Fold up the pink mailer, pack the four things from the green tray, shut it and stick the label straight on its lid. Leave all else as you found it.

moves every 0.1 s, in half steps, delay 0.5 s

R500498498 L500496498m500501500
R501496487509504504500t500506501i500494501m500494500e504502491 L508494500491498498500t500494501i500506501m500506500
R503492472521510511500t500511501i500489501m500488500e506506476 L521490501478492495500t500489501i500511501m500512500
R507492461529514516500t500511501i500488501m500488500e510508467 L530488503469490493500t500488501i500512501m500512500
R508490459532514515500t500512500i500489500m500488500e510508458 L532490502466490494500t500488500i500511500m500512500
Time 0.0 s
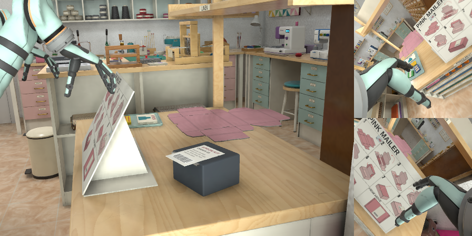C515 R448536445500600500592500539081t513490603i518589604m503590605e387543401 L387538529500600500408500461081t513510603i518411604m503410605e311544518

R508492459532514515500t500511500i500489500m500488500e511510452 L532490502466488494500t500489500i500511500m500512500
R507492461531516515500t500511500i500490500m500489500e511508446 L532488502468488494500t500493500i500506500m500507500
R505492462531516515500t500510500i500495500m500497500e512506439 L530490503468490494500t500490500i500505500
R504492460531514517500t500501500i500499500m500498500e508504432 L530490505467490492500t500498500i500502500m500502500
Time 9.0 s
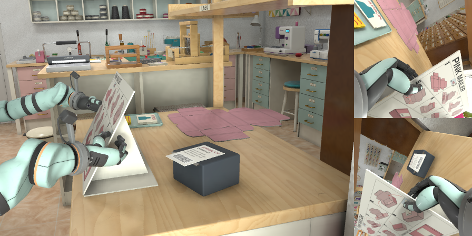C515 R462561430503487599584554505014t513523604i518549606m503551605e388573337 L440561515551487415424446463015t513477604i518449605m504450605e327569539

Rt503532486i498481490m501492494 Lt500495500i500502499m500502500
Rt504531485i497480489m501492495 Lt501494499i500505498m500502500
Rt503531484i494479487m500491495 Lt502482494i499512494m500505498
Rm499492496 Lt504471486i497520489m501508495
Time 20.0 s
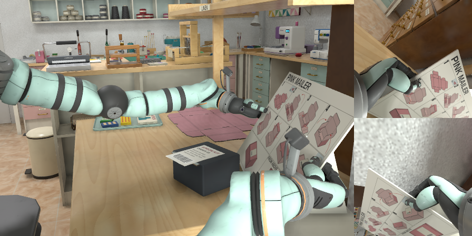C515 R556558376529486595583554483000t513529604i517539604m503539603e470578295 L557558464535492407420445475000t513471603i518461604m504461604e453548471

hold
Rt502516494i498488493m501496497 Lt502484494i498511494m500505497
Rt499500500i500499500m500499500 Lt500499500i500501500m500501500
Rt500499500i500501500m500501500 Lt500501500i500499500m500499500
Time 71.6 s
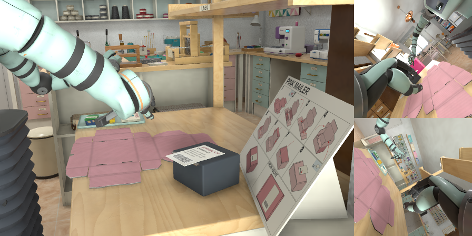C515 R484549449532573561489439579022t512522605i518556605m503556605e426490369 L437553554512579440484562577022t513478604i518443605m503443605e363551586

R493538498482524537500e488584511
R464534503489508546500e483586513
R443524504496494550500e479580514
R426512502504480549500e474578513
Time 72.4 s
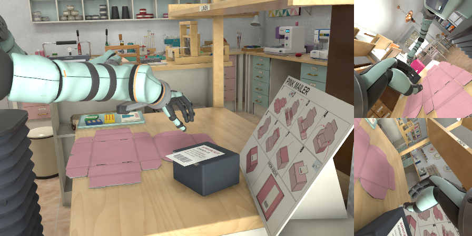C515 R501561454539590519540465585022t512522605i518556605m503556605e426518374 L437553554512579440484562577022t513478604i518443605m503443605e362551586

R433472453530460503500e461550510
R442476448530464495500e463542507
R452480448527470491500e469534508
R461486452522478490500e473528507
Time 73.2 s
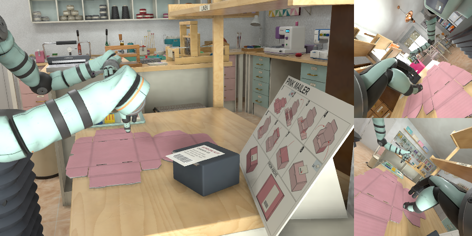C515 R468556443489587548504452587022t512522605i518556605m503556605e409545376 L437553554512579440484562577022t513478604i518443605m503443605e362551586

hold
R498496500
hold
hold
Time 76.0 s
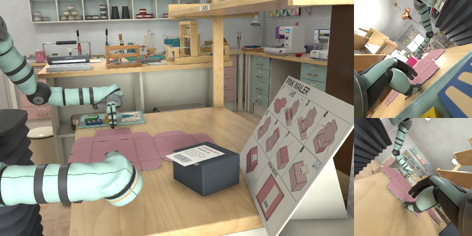C515 R460587434490579561487438577020t513524604i518556605m503556605e399560388 L437587552512579439484562577020t513476604i518443605m503443605e363560575

R497498513t500493501 L501498489t500507501
R497498513t500493501 L503498487t500507501
R495500514 L502500485t500507501
R496500516t500494501 L500502484t499507501
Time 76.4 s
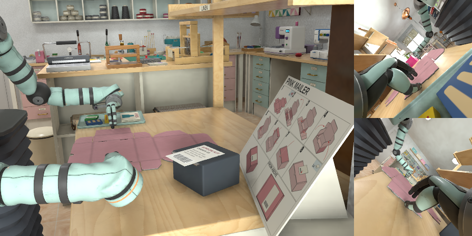C515 R460587434490579561487438578018t513526604i518556605m503556605e399560388 L437587552512579440484562577019t513475604i518443605m503443605e363560575

R496500516 L501500485
R497496511t500498501 L501496487
R498490509t501501501 L502490491t500501500
R498482507t501503501 L500482494498500499500t500498500
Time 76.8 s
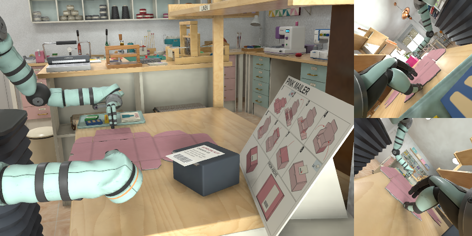C515 R459587437490579561487439578022t513522604i518556605m503556605e399560389 L438587550512579440484561577022t513477604i518443605m503443605e364560573

R496476507t501506500 L500476492t500496500
R496472507t501509500 L498472490t501493500
R494472510t501511499 L497472488t501490499
R495472514t501513498 L499474488t501487499
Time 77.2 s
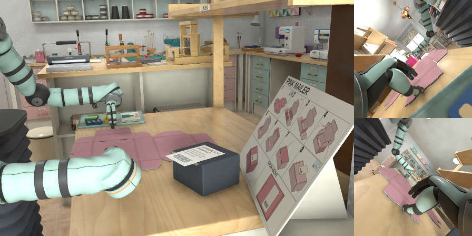C515 R459585438490579560487439578029t512515605i518556605m503556605e398560389 L438585549512579440484561578029t512484605i518443605m503443605e363561573

R496476516t502515498 L502476483t502485498
R495478520t502516497 L503476481t502483497
R495478520t502517497 L501478481t502482497
R496480516t502519496 L500480484t502481496
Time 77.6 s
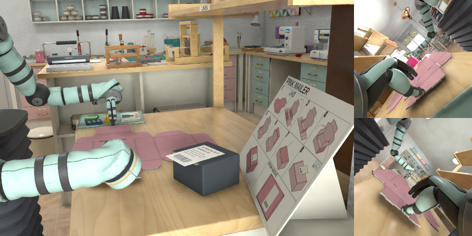C515 R459581439490579560487439578031t512513606i518556605m503556605e398560388 L438581548513579440484561578032t512488606i518443605m503443605e362561574

R493480506t502516496 L496480491t503484496
R486474493t501505499 L486474501t502494499
R462474489t500494502e472506486 L460474498t500505502
R431482496t499491502 L433482480t499509502
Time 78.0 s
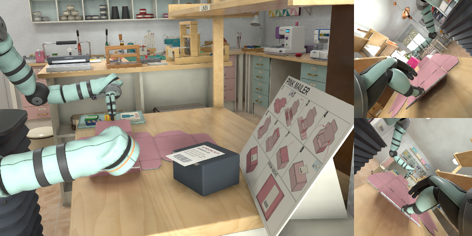C515 R458575441490580560487439579029t512515605i518556605m503556605e398560387 L439575545513580441484561578029t512485605i518443605m503443605e362560574

R417494506 L425494465t499508502e434522481
R419508514 L430508458
R437522522 L448522457
R458534529500498500500 L470534460
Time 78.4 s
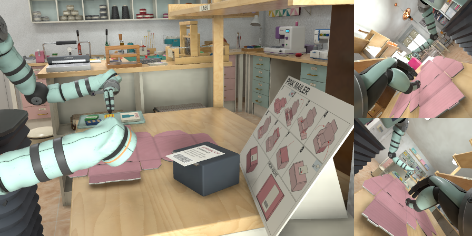C515 R456571442490579560487439578013t514531602i518556605m503556605e397559385 L437571544513579440484561577013t514469602i518443605m503443605e361560576

R475530523 L486530470
R490512511 L495512487
hold
hold
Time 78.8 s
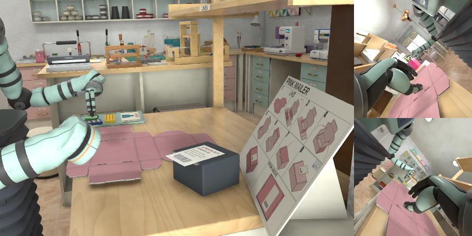C515 R439571443490579560487439578021t513523604i518556605m503556605e382564383 L422571536513579440484561577022t513478605i518443605m503443605e346564572

R498500499 L498500500
R497518503 L500518498
R496536507 L499536496
R496538507e492512525 L499538496
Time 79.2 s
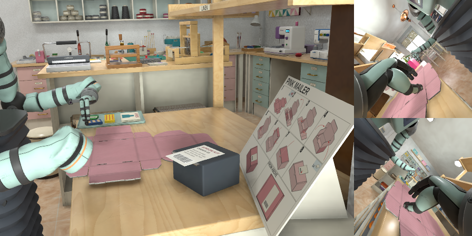C515 R435577447490579560487439578021t513523604i518556605m503556605e376566386 L419577531513579440484562577022t513478605i518443605m503443605e342567567

R497530505 L499530496
R499522502 L500522498
R499514502 L498516499e505504488
R496506507 L498508492e505504486
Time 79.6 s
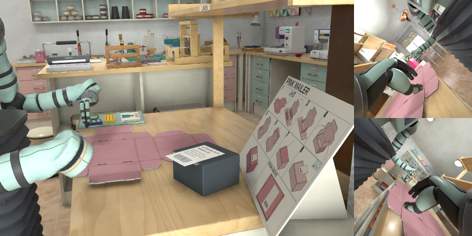C515 R435580448490579561487439578021t513523604i518556605m503556605e376567387 L419580531513578439484562577022t513478605i518443605m503443605e342567566

R495500514t500499501 L501502485e505504488
R496500516500502500500t500498501 L502500483e505504488
R498498515 L502498483t500504500e504504491
R498496515 L502496485t500502500e502504493
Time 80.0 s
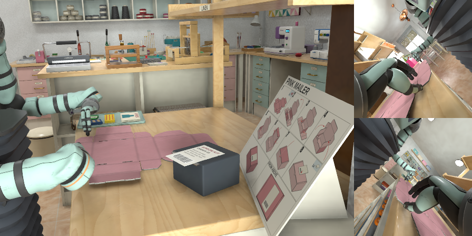C515 R435587449490579561487438578021t513523604i518556605m503556605e375569391 L419586531513578439484562577022t513478605i518443605m503443605e342568564

R499494513t500501500 L501494489e503504495
R499486511t500503500 L502486491t500497500
R496478509t500505500 L502478491t500495500
R496472509t500508499 L500472490t500492499
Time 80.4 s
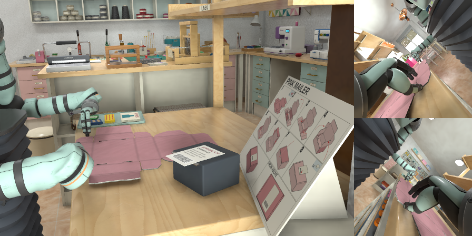C515 R434586451490579560487439578023t512521604i518556605m503556605e374569392 L420586529513579440484561577023t513479604i518443605m503443605e343569561

R494472510t501511499 L497472488t501489499
R495474512t501513498 L499474488t501487499
R495476514t502515498 L502474485t502486498
R496478517t503516497 L501478481t503484498
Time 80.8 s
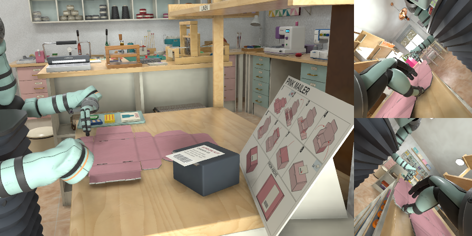C515 R434584452490580560487439579029t512515605i518556605m503556605e374569392 L420584527513579440484561578030t512485605i518443605m503443605e343569561

R495480520t503516497 L503480479t503484497
R495482522t503517496 L503482479t503483497
R496486517 L503484481t503484497
R503480503t503506499 L505480495t503491498
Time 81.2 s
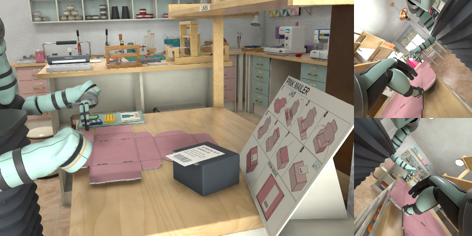C515 R433579454491580560487440579030t511514605i518556605m503556605e375569391 L420579526513579440484561578030t511486605i518443605m503443605e343568563

R514472488t501497501e519494495 L510474514t501501500e516494513
R541480484t499492502e543490498 L531478527t499508502e539490517
R567490487t498491502e565486503 L558488535t499510502e563486520
R585498493t499493502e579482511 L579498536e578482516
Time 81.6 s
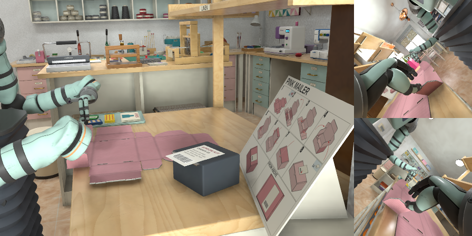C515 R433574457490580560487440579015t512529602i518556605m503556605e376568391 L421574523513579440484561578016t512472603i518443605m503443605e344568563

R594504497500502500500e579478520 L587504534e585478510
R586508499500514498500 L580508530e580476505
R574508500500528498500 L570510526e572476501
R566510500500536498500 L564510523e569474497
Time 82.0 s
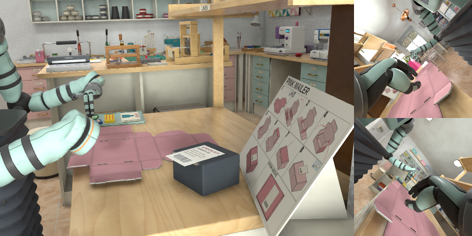C515 R440571455490579561487439578017t514527603i518556605m503556605e381567391 L426570526513579440484562577016t513472603i518443605m503443605e349567566

R564514501500538498500 L563512521e569470495
R566514502498538499500 L563514521e570466493
R562514501498534499500 L559514520e568464493
R537508501500522498500 L536506512e542476496
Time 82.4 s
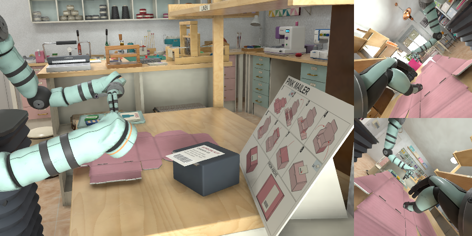C515 R460572455493579562493438578022t513522605i518556605m503556605e397564395 L445572534512578439485562577022t513477604i518443605m503443605e366562568

hold
hold
hold
L498498500
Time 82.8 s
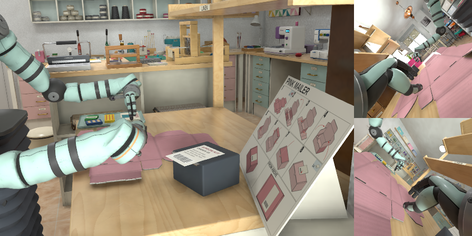C515 R475576455510579561514438578022t513522605i518556605m503556605e399564402 L459576539512578439485562577022t513477604i518443605m503443605e381556568

hold
R502498500
hold
hold
